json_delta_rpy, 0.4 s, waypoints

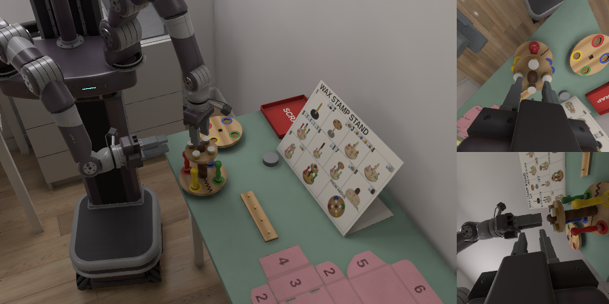R 363 296 230, -26 97 -1, 1 0 -100, 28. L 324 407 213, 0 -1 -100, -80 60 0, 42. Base. Camera 1444 370 1279, -70 8 -71, 11 99 0

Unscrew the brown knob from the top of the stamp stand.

{"right": {"position": {"x": -9.7, "y": 31.2, "z": -79.6}, "rotation": {"roll": 0.0, "pitch": 0.6, "yaw": 0.0}}, "left": {"position": {"x": 0.1, "y": 0.2, "z": -3.2}}, "base": {"forward": 0.1, "left": 0.0, "turn_left": 0.0}}
